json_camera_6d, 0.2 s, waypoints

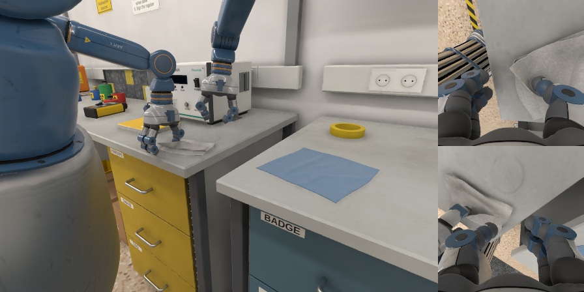R -6 -94 706, -11 96 24, 99 10 4, 37, tips 0 -31 116, 15 29 118, -15 28 118. L -161 -6 683, -3 96 27, 65 -19 74, 59, tips 0 42 116, 16 -40 117, -15 -40 118. Camera 1135, -4 -94 -35
{"right": {"position": [-0.006, -0.094, 0.706], "rotation": [-0.014, -0.248, 0.969, 0.994, 0.101, 0.040], "gripper": 0.037, "thumb": [0.000, -0.031, 0.116], "index": [0.015, 0.029, 0.118], "middle": [-0.015, 0.028, 0.118]}, "left": {"position": [-0.161, -0.006, 0.683], "rotation": [-0.762, -0.196, 0.617, 0.647, -0.191, 0.738], "gripper": 0.059, "thumb": [0.000, 0.042, 0.116], "index": [0.016, -0.040, 0.117], "middle": [-0.015, -0.040, 0.118]}}

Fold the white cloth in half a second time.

{"right": {"position": [-0.044, -0.074, 0.727], "rotation": [-0.591, -0.176, 0.787, 0.791, 0.066, 0.609], "gripper": 0.022, "thumb": [0.000, -0.023, 0.116], "index": [0.015, 0.020, 0.117], "middle": [-0.015, 0.019, 0.117]}, "left": {"position": [-0.161, -0.006, 0.683], "rotation": [-0.762, -0.196, 0.617, 0.647, -0.190, 0.738], "gripper": 0.060, "thumb": [0.000, 0.043, 0.116], "index": [0.016, -0.040, 0.117], "middle": [-0.015, -0.040, 0.117]}}
